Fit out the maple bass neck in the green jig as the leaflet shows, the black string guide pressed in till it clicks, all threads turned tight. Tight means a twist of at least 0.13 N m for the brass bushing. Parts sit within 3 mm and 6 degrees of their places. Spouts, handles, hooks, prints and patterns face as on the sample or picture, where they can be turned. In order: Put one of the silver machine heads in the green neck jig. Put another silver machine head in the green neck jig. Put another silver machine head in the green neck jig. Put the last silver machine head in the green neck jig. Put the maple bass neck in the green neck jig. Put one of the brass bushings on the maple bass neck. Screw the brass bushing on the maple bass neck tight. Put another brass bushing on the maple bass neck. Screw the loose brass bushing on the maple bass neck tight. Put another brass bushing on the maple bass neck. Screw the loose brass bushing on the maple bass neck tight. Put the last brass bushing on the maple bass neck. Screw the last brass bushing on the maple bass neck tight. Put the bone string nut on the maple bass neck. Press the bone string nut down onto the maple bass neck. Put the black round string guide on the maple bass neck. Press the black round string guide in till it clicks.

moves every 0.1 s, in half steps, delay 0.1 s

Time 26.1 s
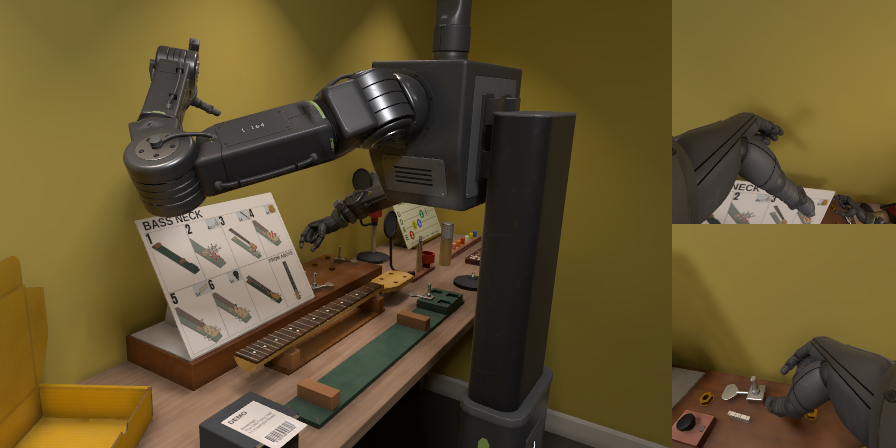C514 R482612636458577452425500566021t513516604i513563605m505536563r491534555l482533550e572547602 L428514536541546579591477466080t513510603i518411604m503411605r489410602l476412586e446527428

R465548470
R467548469500498502500
R472542472
R479536474
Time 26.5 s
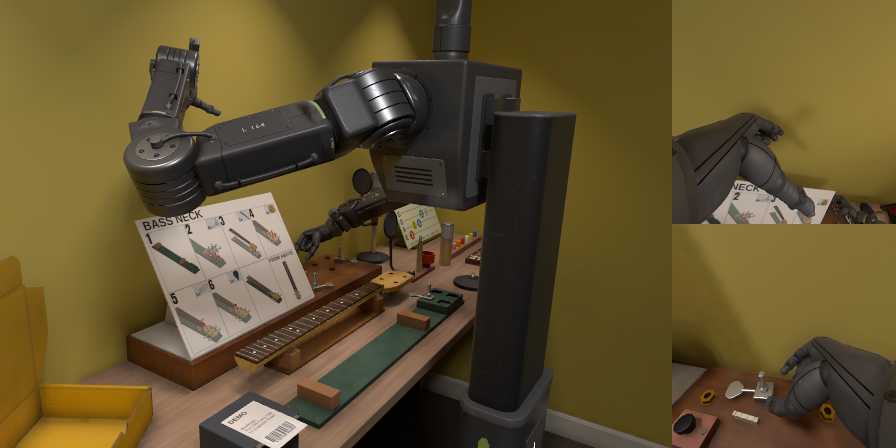C514 R477619632458577451425500566021t513516604i513563605m505536563r491534555l482533550e565551598 L428514536541546579591477466080t513510603i518411604m503411605r489410602l476412586e446527428

R484530477
R487526481
R487522483
hold
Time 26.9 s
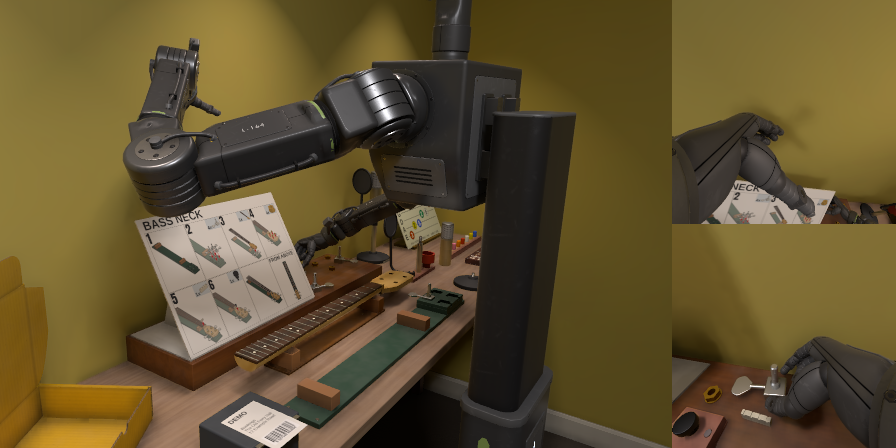C514 R474625629458576451424500565021t513516604i513563605m505536563r491534555l482533550e559554594 L428514535541546579591477466080t513510603i518411604m503411605r489410602l476412586e446527428

R496508491
hold
hold
hold
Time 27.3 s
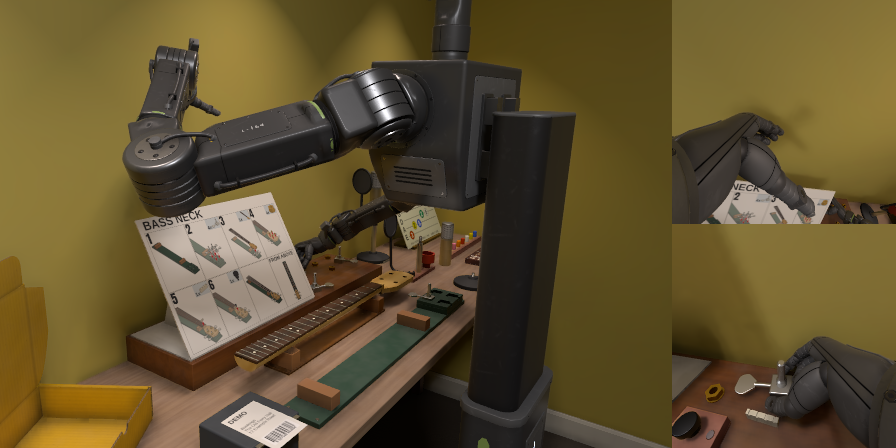C514 R473627628458576451424500566021t513516604i513563605m505536563r491534555l482533550e556555592 L428514535541546579591477466080t513510603i518411604m503411605r489410602l476412586e446527428

hold
hold
hold
R503496497
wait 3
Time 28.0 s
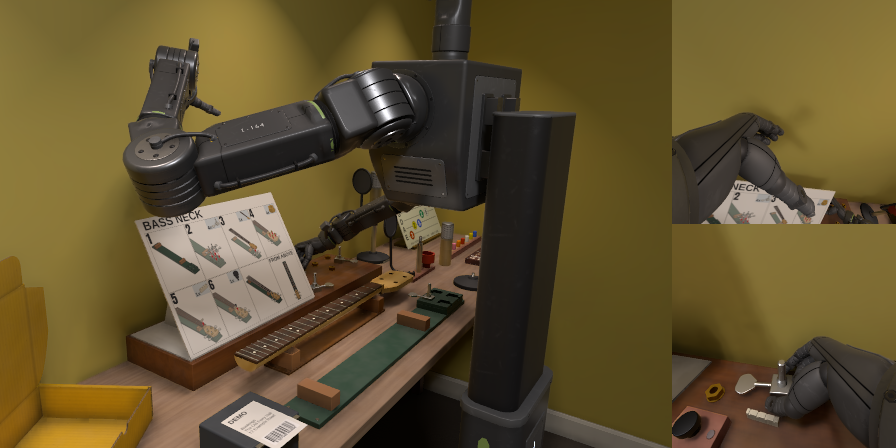C514 R473627627458576451424500566021t513516604i513563605m505536563r491534555l482533550e556555592 L428514535541546579591477466080t513510603i518411604m503411605r489410602l476412586e446527428

hold
Rt500505500i500496500
hold
Rt500505500i500496500
Rt500504500i500496500
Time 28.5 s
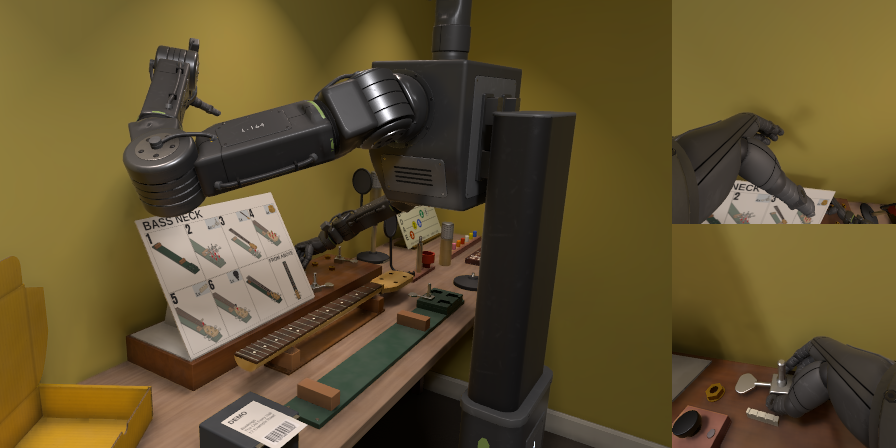C514 R473627627458576451424500566017t513519604i513560605m505536563r491534555l482533550e556555592 L428514535541546579591477466080t513510603i518411604m503411605r489410602l476412586e446527428

Rt500502500i500497500
Rt500509498i501490498m500500498r500500499l500500499
Rt501516495i502484495m500500497r500500497l500500498
Rt502519494i503482494
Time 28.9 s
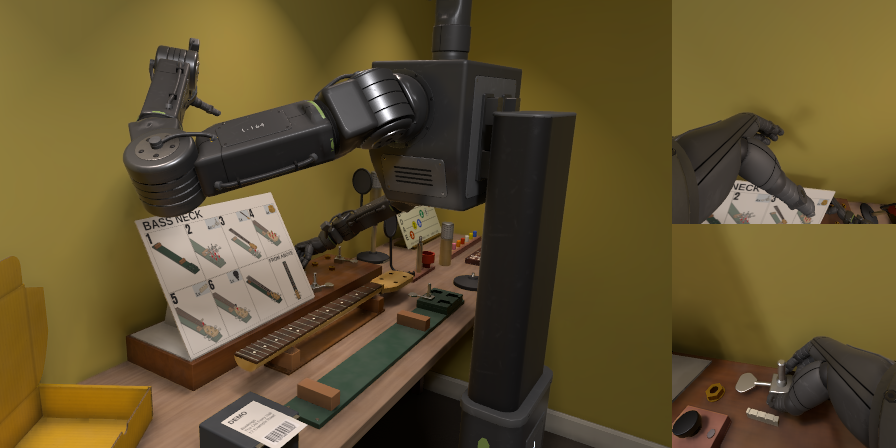C514 R473627627458576451424500566014t513521605i513559605m505536562r491534555l482533549e556555592 L428514535541546579591477466080t513510603i518411604m503411605r489410602l476412586e446527428

Rt502520494i503481494m500500497l501500498
Rr500500498l501500498
Rm500500497r500500498
Rr500500498l500500498
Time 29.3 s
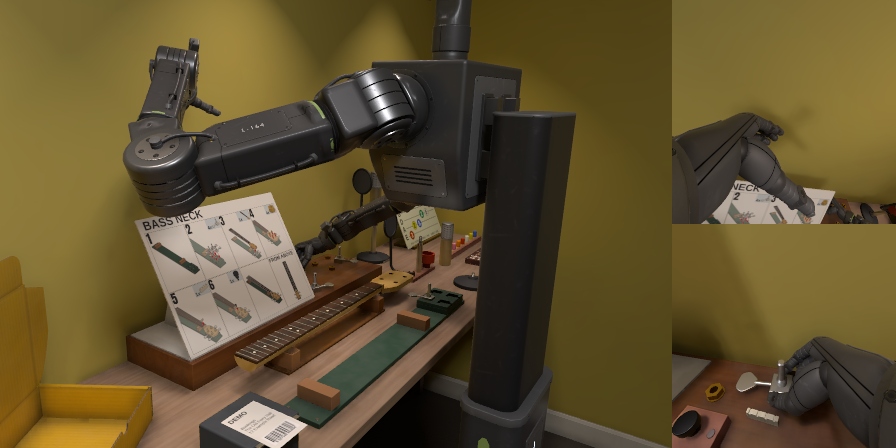C514 R473627627458577451424500566012t513522604i513557605m505537559r491533553l482533547e556555592 L428514535541546579591477466080t513510603i518411604m503411605r489410602l476412586e446527428

hold
Rm500500497r500500498l500500498
hold
R501486498
R503468497m500501498r500501498l500501499
R510448498500504500500
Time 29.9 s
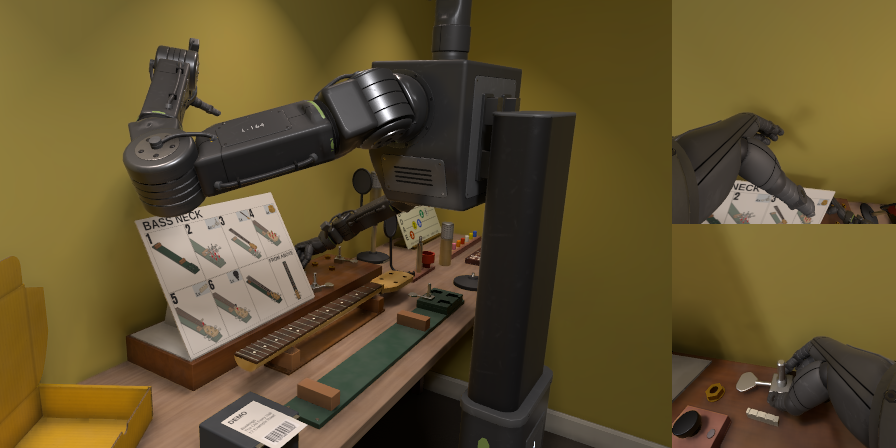C514 R473627627458576451425500566012t513522604i513557605m505537554r492533549l482533544e556555592 L428514535541546579591477466080t513510603i518411604m503411605r489410602l476412586e446527428

R526434495500510500500
R539432490500516502500e596438566
R558448485500524502500e590416570
R574468483498530500500
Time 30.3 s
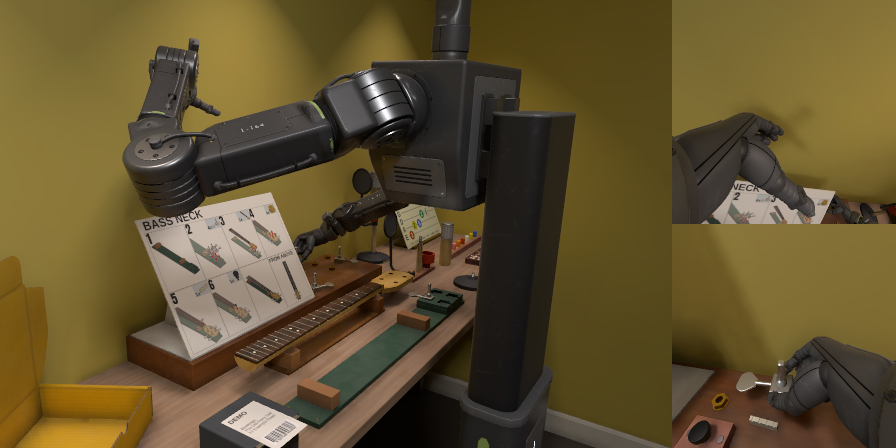C514 R475619628456577454427499568013t513522604i513557605m505538553r492534548l482534543e568550599 L428514535541546579591477466080t513510603i518411604m503411605r489410602l476412586e446527428

R592488480496538499500
R609500480496544499500e573428533
R621506479498550499500e583452516
R626508478500554498500e593478499
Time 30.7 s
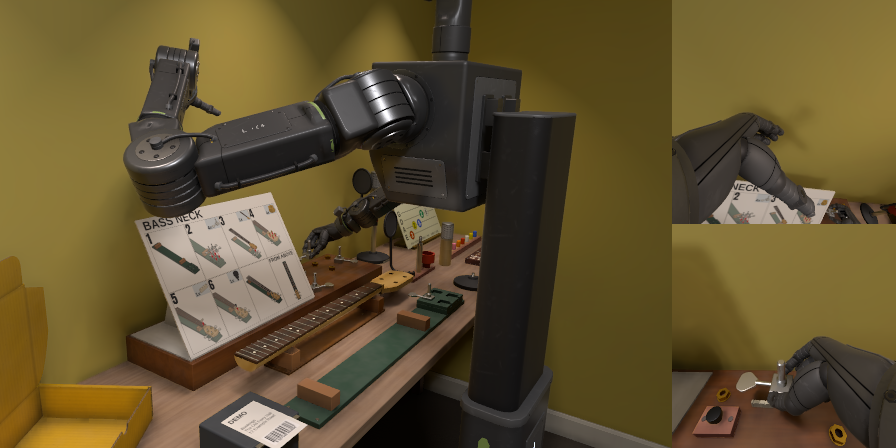C514 R484614626449576461438499578013t513522604i513557605m505538553r492534548l482534543e579536608 L428514536541546579591477466080t513510603i518411604m503411605r489410602l476412586e446527428

R626506476500554498500e596490488
R626506476500554498500e594500480
R624504476500554498500e587500478
R622504477500554500500e578500476
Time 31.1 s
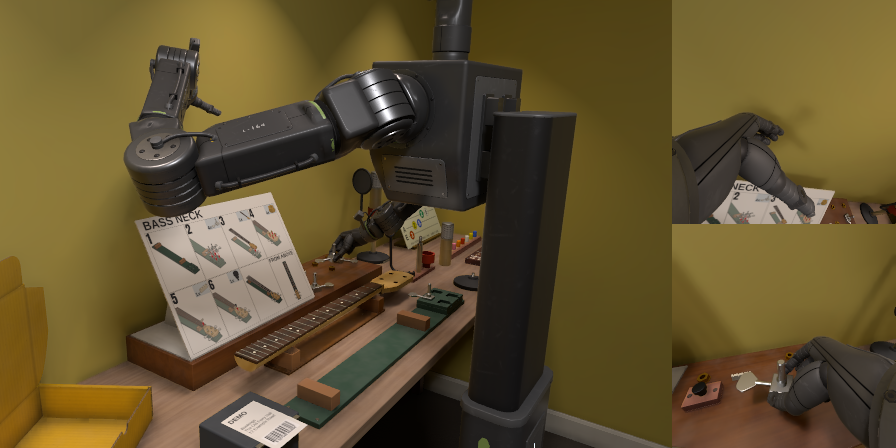C514 R504616623440577478465500594013t513522604i513557605m505538553r492534548l482534543e594533607 L428514536541546579591477466080t513510603i518411604m503411605r489410602l476412586e446527428

R620504477500554500500
R620504477500554500500e562494478
R620504475500556500500e564506469
R620504475500556500500e573516456
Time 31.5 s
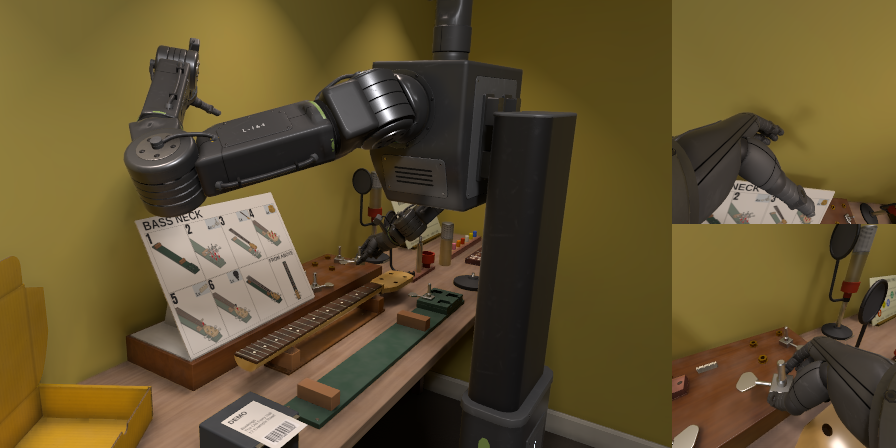C514 R523616620436577496493500600013t513522604i513557605m505538553r492534548l482534543e606532604 L428514536541546579591477466080t513510603i518411604m503411605r489410602l476412586e446527428

R618504476500556500500e580526442
R620504477500554500500e583530431
R620504477500556500500e585532420
R623504479502556500500e583532413
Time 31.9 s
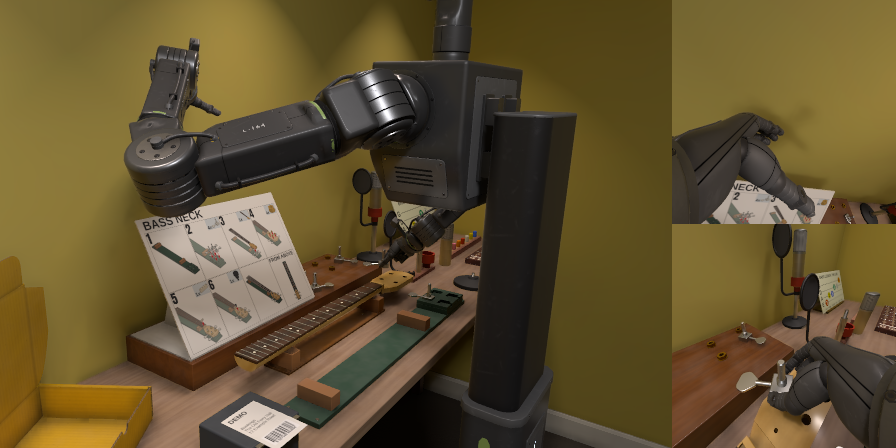C514 R540617617437577514522501598013t513522604i513557605m505538553r492534548l482534543e617535597 L428514536541546579591477466080t513510603i518411604m503411605r489410602l476412586e446527429

R623504479502556500500e579530405
R623504479502556500500e575528400
R621508479502556500500e568530394
R614516479502554500500e558534390
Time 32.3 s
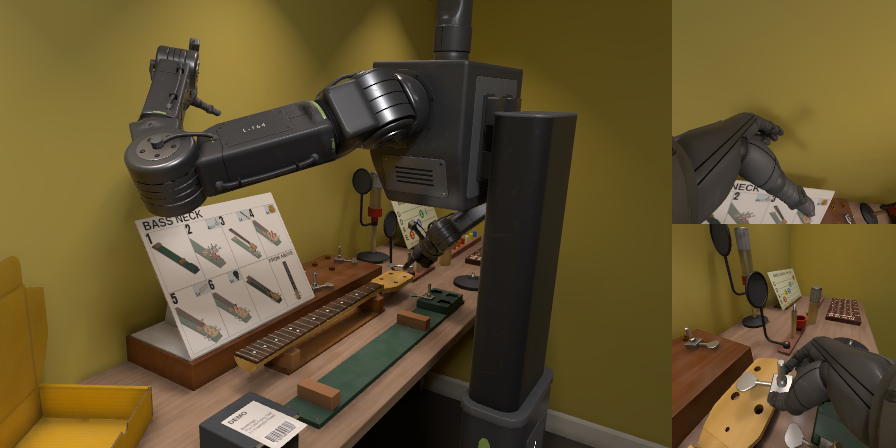C514 R558618614444577531549501587013t513522604i513557605m505538553r492534548l482534543e629539584 L428514536541546579591477466080t513510603i518411604m503411605r489410602l476412586e446527429

R600530480502546500500e542542390
R577546484502536500500e523552397
R551556489500524500500e505556408
R527560493e492558421
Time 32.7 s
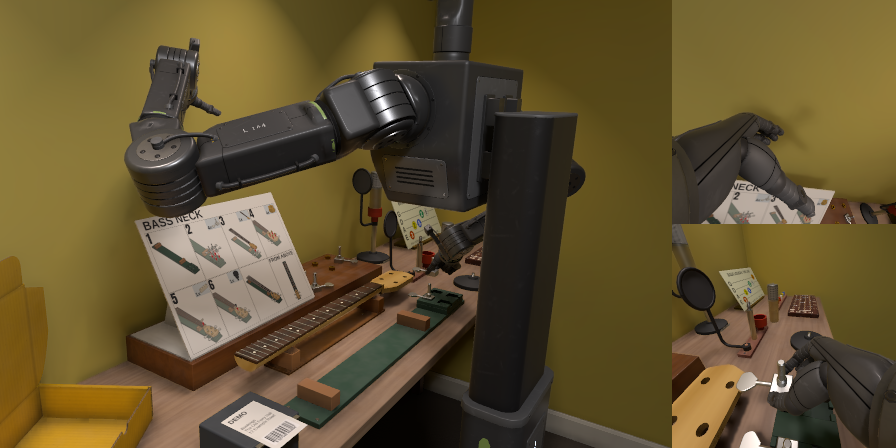C514 R573620612453577543567500574013t513522604i513557605m505538553r492534548l482534543e637544568 L428514535541546579591477466080t513510603i518411604m503411605r489410602l476412586e446527429

R513550495500506500500e488548439
R505532497
hold
hold
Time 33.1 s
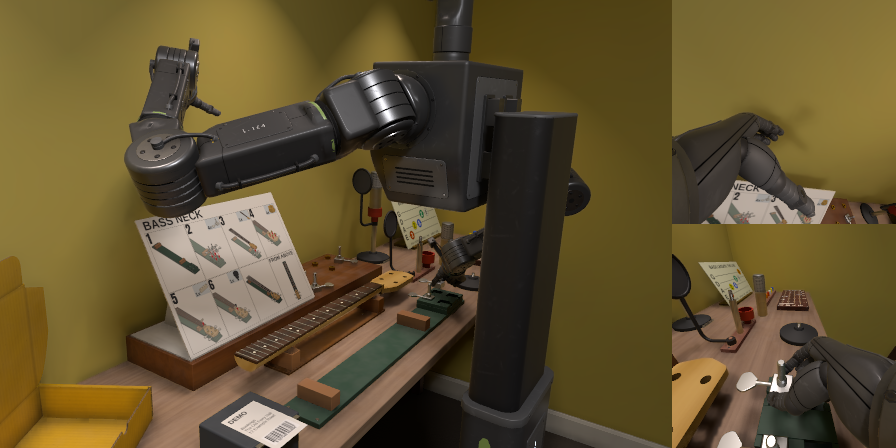C514 R577629612456577547573500568013t513522604i513557605m505538553r492534548l482534543e636552557 L428514536541546579591477466080t513510603i518411604m503411605r489410602l476412586e446527429

hold
Rt503520494r500501499l500501499
hold
hold
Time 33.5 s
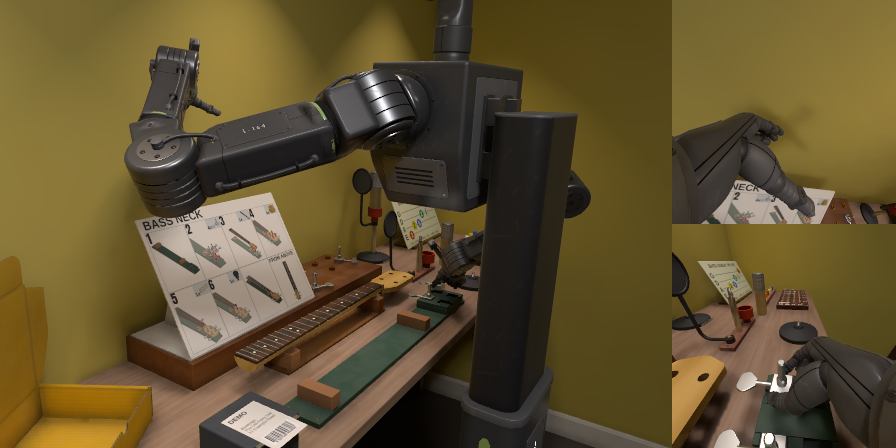C514 R578630611456577547573500568013t513522604i513557605m505538553r492534548l482534543e636552556 L428514535541546579591477466080t513510603i518411604m503411605r489410602l476412586e446527429

hold
R500500500r500501500
hold
hold
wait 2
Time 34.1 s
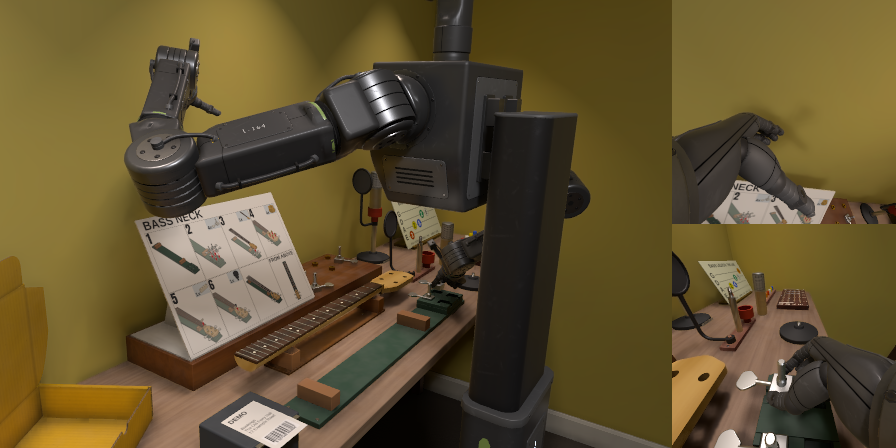C514 R577630612456577547573500568013t514522604i513557605m505538553r492536547l482535542e635553556 L428514535541546579591477466080t513510603i518411604m503411605r489410602l476412586e446527429

R500504500500496500500
R500508502500490500500e500502492
R499512502500486500500e501502487
R500512502500484500500e502502483
R500512502e499506482
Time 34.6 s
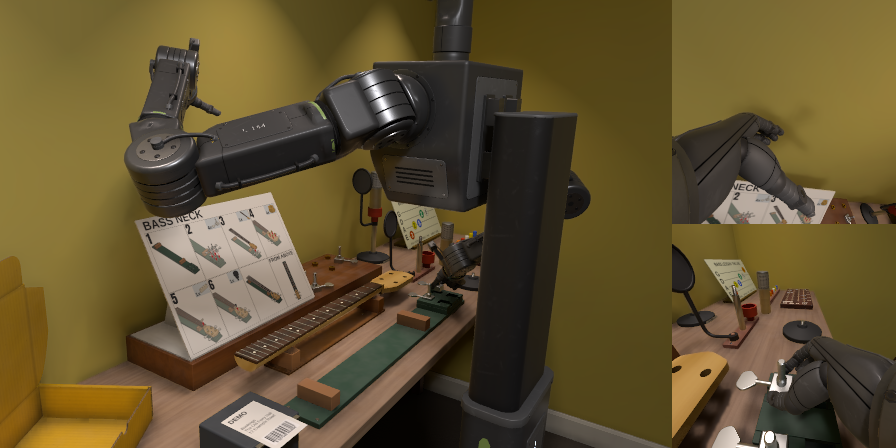C514 R577631612455577545571500571013t514522604i513557605m505538553r492536547l482535542e635553556 L428514536541546579591477466080t513510603i518411604m503411605r489410602l476412586e446527429

R502512500502492501500e497510480
R502514500e494514477
R500512500e494516477
Re495512481
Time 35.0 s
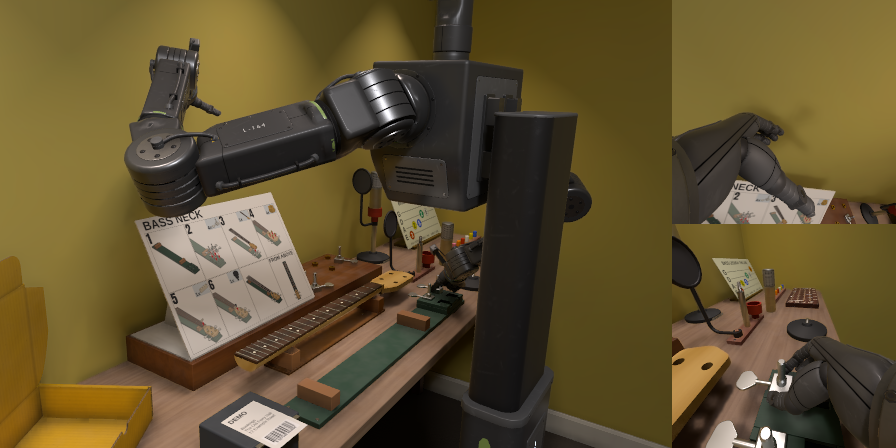C514 R577634612452576543567500575013t514522604i513557605m505538553r492536547l482535542e635554553 L428514535541546579591477466080t513510603i518411604m503411605r489410602l476412586e446527429

R500506500
hold
Rt500519494
R502500500
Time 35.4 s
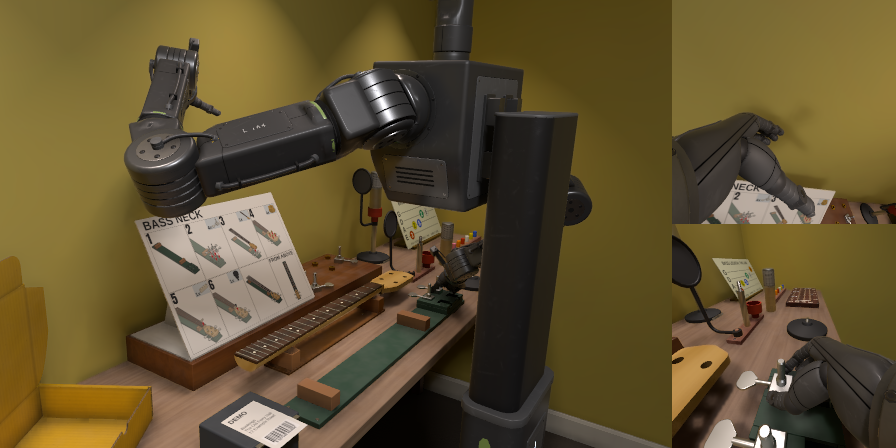C514 R577634612452576544567500575013t514522604i513557605m505538553r492536547l482535542e634555550 L428514535541546579591477466080t513510603i518411604m503411605r489410602l476412586e446527429

hold
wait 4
Ri502483495
R500500500t500509498i501492498
Rt500499500i501500500
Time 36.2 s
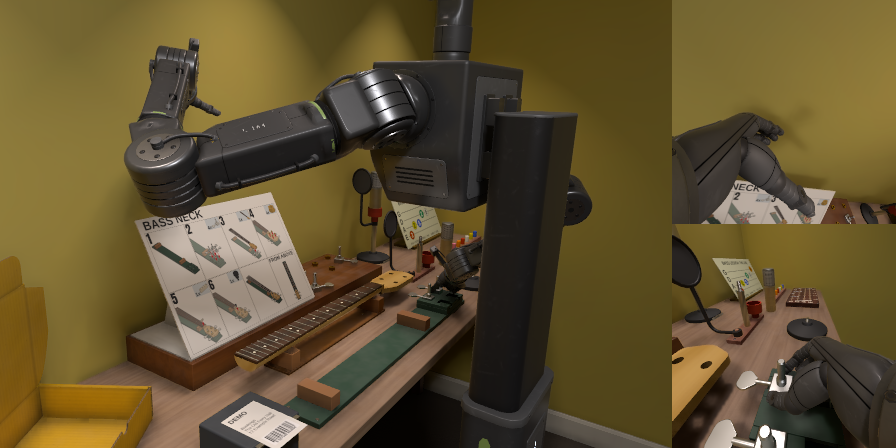C514 R577634612452576543567500575013t514522604i513557605m505538553r492536547l482535542e635555550 L428514535541546579591477466080t513510603i518411604m503411605r489410602l476412586e446527429

Ri500501500
Rt500498500i500501500
Rt500498500i500502500
Rt500497500i500503500
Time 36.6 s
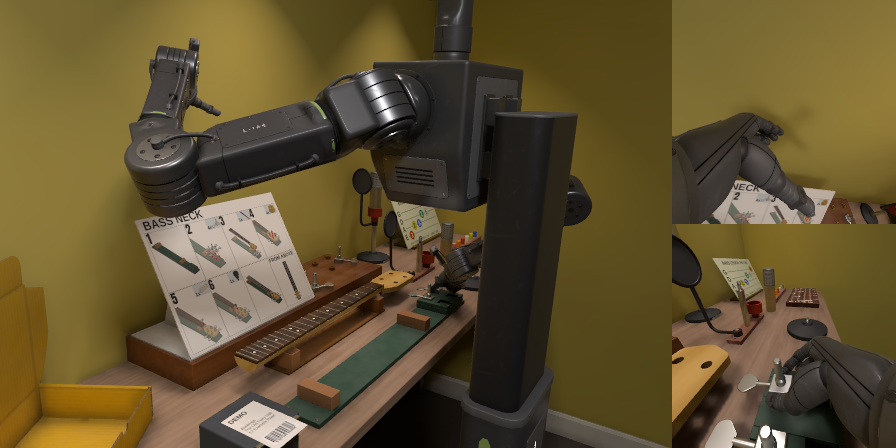C514 R577634612452576543567500575016t514520605i513559605m505538553r492536547l482535542e635555550 L428514535541546579591477466080t513510603i518411604m503411605r489410602l476412586e446527429

Rt500496500i500504500
Ri500504500
Rt500497500i500504500
hold
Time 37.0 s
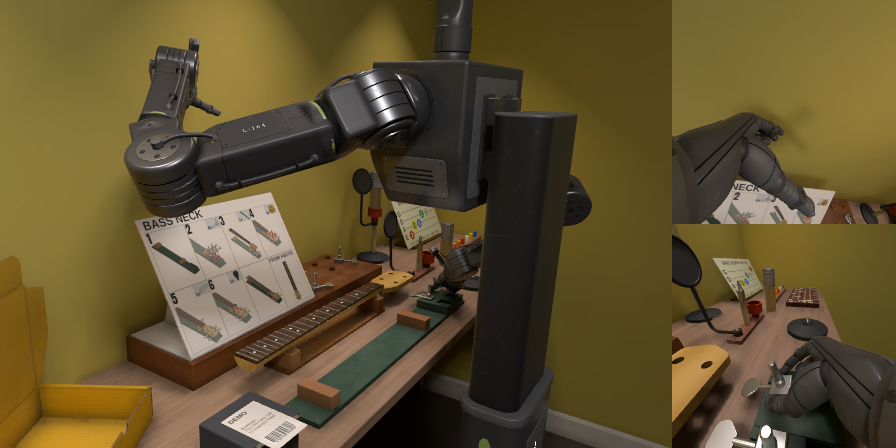C514 R577634612452576543567500575021t515516605i513563605m505538553r492536547l482535542e634555550 L428514535541546579591477466080t513510603i518411604m503411605r489410602l476412586e446527429

R501498498t499499500
R501496498t499500500i499501500e501502489
R501494498t500501500i500499500e501502487
Rt499500500i500497500m500499502r500500501l500500501e501502489
Ri500498500m500500505r500499503l500499503
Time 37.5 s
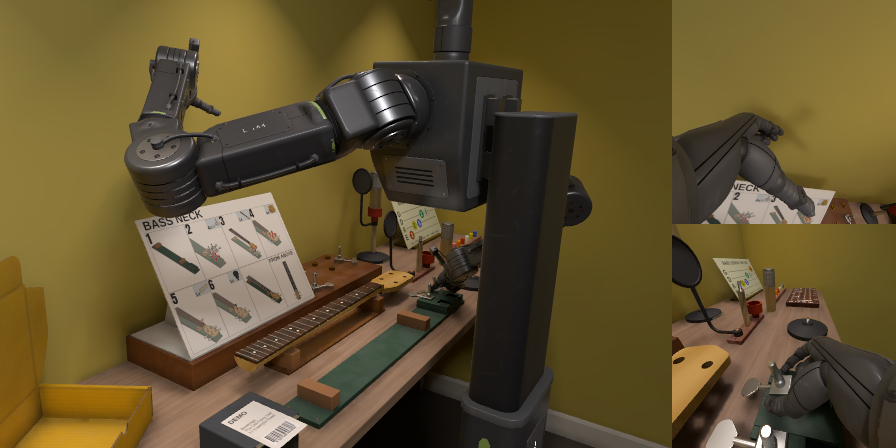C514 R577634612452576543567500575023t514516605i513565605m505538553r492536547l482535542e635556549 L428514536541546579591477466080t513510603i518411604m503411605r489410602l476412586e446527429

Rm500500505l501498505
Rm500500505r500499505l500499503
Rm500500505l501498503
Rt499499500i499501500m500499504r500500503l501499502
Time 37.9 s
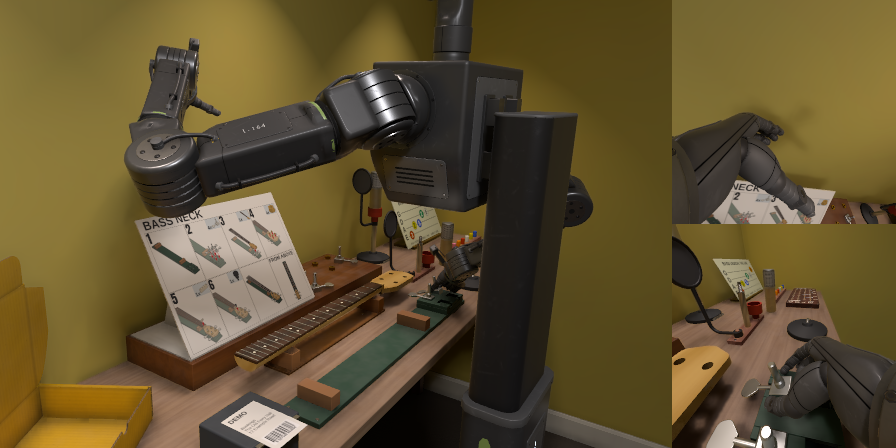C514 R577634612452576543567500575022t513516605i513563605m505537557r492535550l482534546e635556549 L428514535541546579591477466080t513510603i518411604m503411605r489410602l476412586e446527429

R502492500t499498500i499502500l501499502e502498491
R502478500i500502500m500500501r500500502e505496480
R502470493497494495500l500500501e512490474
R504466484491488488500e519482477
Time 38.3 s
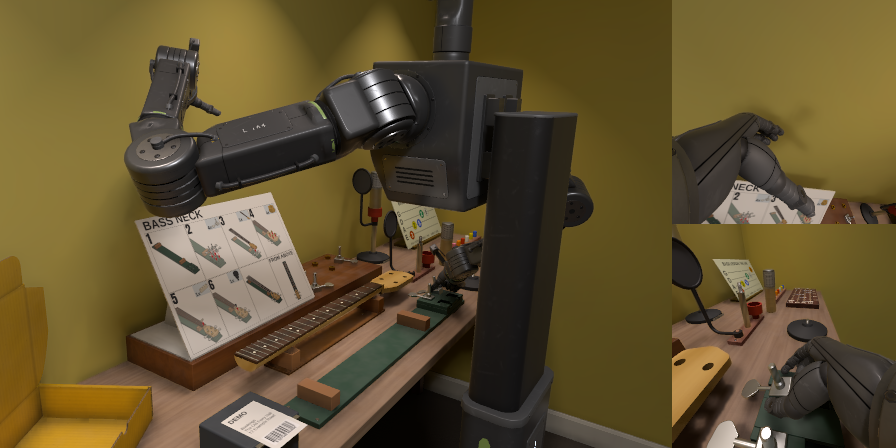C514 R577633612452576543567500575023t513514605i512564605m505536562r492534554l483532549e635556548 L428514536541546579591477466080t513510603i518411604m503411605r489410602l476412586e446527429

R506476476485480481500r500500501l500500501e523474492
R505486472482476478500e523470511
R506500474484478479500e516474523
R503512481488484487500
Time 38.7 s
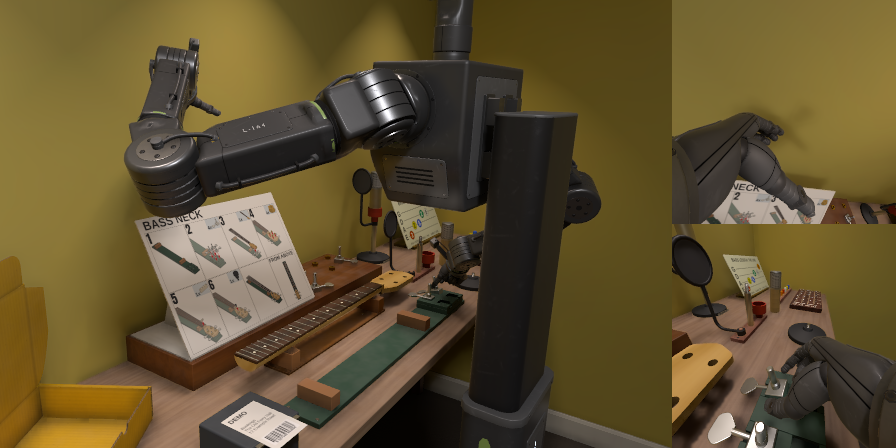C514 R577629610454581536562500579024t512514605i513565605m505537562r492534555l482532550e638552546 L428514535541546579591477466080t513510603i518411604m503411605r489410602l476412586e446527429

R503518487494490491500
R502516493
R501512498
R503510497
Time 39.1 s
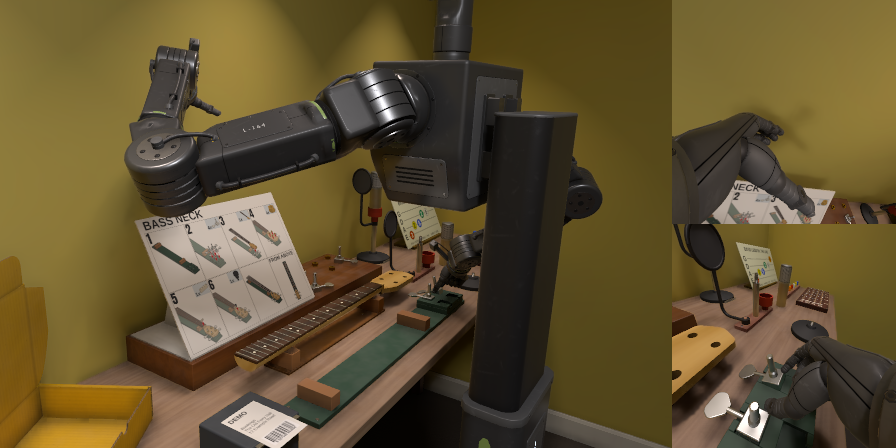C514 R578631607458586527555500584024t512514605i513565605m505537562r492534555l482532550e639551548 L428514536541546579591477466080t513510603i518411604m503411605r489410602l476412586e446527429

R503508497
R503508497
R501508498
R501508498
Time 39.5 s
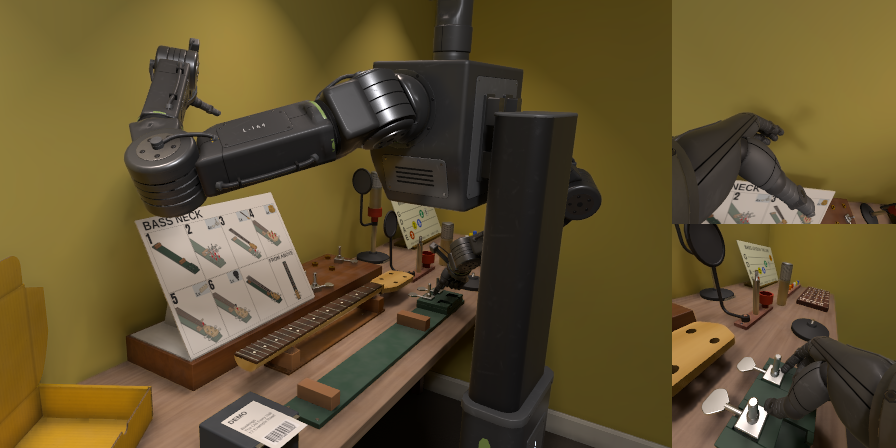C514 R578632606458587527554500584024t513514605i513565605m505537562r492534555l482532550e638551548 L428514535541546579591477466080t513510603i518411604m503411605r489410602l476412586e446527429

R502508500
R502508500
R502504500
R504496499i499500501
R504490499t497499500
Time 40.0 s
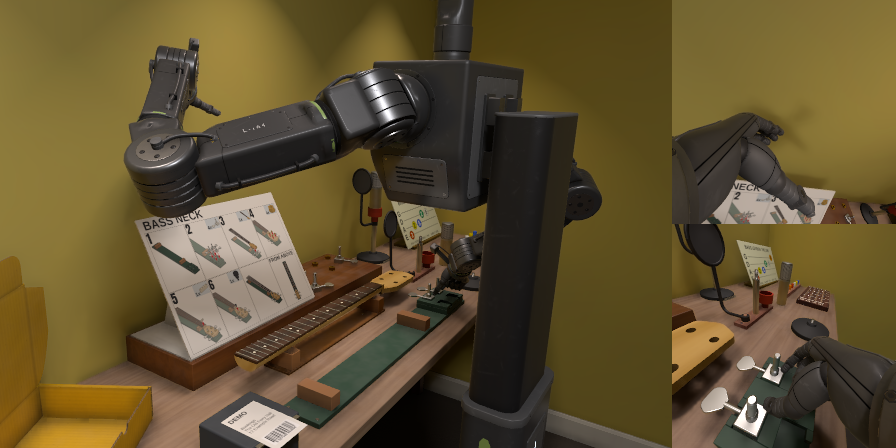C514 R578633606458587527554500584024t514514604i513565605m505537562r492534555l482532550e638551548 L428514535541545579591477466080t513510603i518411604m503411605r489410602l476412586e446527429

R505484497
R505482497t499499500
hold
Rt501500500i500500499
